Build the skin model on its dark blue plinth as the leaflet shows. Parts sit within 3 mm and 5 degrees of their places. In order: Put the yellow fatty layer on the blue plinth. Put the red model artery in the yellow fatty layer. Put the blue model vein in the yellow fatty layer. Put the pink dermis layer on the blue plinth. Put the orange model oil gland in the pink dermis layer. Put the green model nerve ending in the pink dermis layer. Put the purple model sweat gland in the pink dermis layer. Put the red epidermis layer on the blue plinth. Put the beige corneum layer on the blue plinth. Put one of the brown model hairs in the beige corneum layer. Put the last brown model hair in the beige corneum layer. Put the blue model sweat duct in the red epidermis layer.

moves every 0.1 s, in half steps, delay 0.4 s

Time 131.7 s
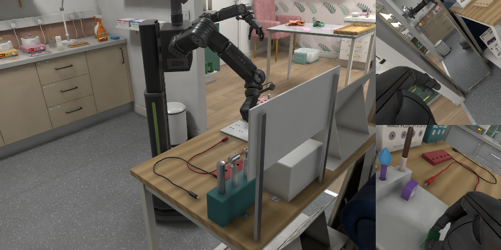C525 R563647557521596483435500424003t513528605i514551606m505537555r492534550l482533545e514555588 L601599767500600500430500571077t513505605i520416606m505416606r492466555l482467550e527575826

R499452506500496500500m500501499r500501499l500501499
R501424516500486500500e469454509
R505412530500474500500e462442514
R507416541500462500500e458440517
R508430547500456500500t503513496r499501499
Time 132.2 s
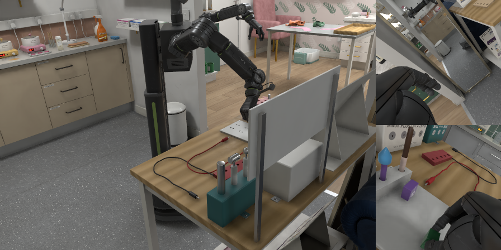C525 R563646557521596483436500423003t513528605i514551606m506537553r492534548l482534544e512554589 L601599767500600500430500571077t513505605i520416606m505416606r492466555l482467550e527575826

R510446551500452500500
R510458551500452500500
R510466551500450500500
R510472551500450500500
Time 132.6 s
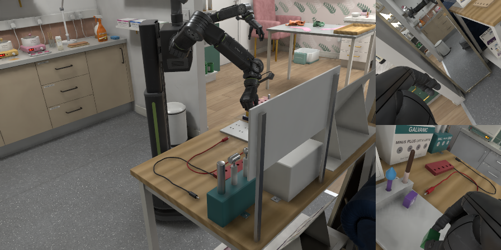C525 R565632563523596487450501414004t513528605i514551606m506538553r492535547l482535543e506545591 L601599767500600500430500571077t513505605i520416606m505416606r492466555l482467550e527575826

R510476551500450500500
R510478551500452500500e475478508
R510482551500452500500e477480508
R510484551500452500500e477484506
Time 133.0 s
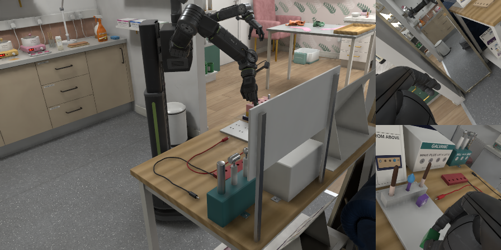C525 R567626571526596493474500403004t514528605i514551606m506538553r491536547l482535543e500540592 L601599767500600500430500571077t513505605i520416606m505416606r492466555l482467550e527575826

R510484551500450500500e477488506
R510486551500450500500e476492504
R510488551502450500500e478494504
R512492551502450500500e482496501
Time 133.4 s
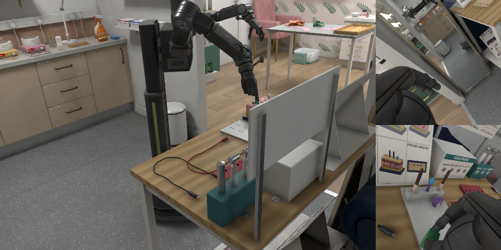C525 R569624578527596499497500400004t514528605i514551606m506538553r491536547l482535543e496537593 L601599767500600500430500571077t513505605i520416606m505416606r492466555l482467550e527575826

R512496551502452498500e486498498
R512498551500452498500
R510506551500452498500
R511514553500450500500
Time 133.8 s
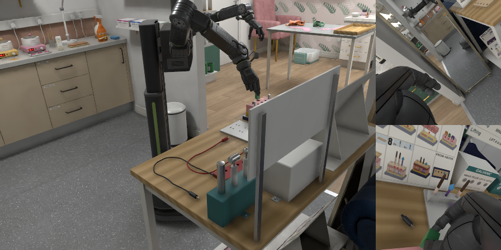C525 R571622586526596506524500403004t514528605i514551606m506538553r491536547l482535543e493536594 L601599767500600500430500571077t513505605i520416606m505416606r492466555l482467550e527575826

R510528547502456500500
R508540535502466500500
R504540522502478500500
R502528512
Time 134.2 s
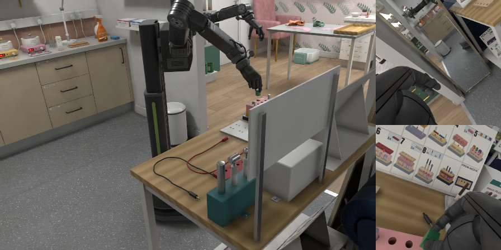C525 R573622595523596513551500414004t514528605i514551606m506538553r491536547l482535543e491536593 L601599767500600500430500571077t513505605i520416606m505416606r492466555l482467550e527575826

R499514504
hold
R498500500500500498500
R498498500
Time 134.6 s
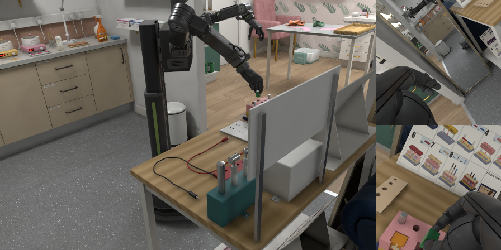C525 R574627600521596517563500422004t514528605i514551606m506538553r491536547l482535543e492541590 L601599767500600500430500571077t513505605i520416606m505416606r492466555l482467550e527575826

hold
hold
R498502500498496500500
R498506500494492501500
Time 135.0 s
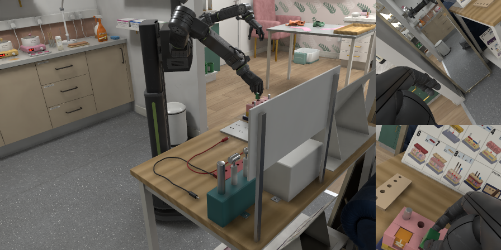C525 R574629600521596518564500423004t514528605i514551606m506538553r491536547l482535543e492542589 L601599767500600500430500571077t513505605i520416606m505416606r492466555l482467550e527575826

R498510498494488499500
R498512498
R498514498
R498514500
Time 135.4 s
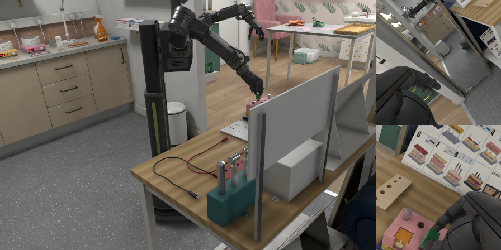C525 R574629600521596517565499424004t514528605i514551606m506538553r491536547l482535543e492543589 L601599767500600500430500571077t513505605i520416606m505416606r492466555l482467550e527575826

R498514500e509512494
R498514500498500500500
R498514500
R496516501
